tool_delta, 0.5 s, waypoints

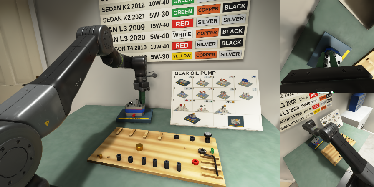R -5 315 917, 0 100 0, 46 0 -89, 15. Base. Camera 410, -1 28 96, 100 5 0

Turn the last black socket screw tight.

R499496500500500439500
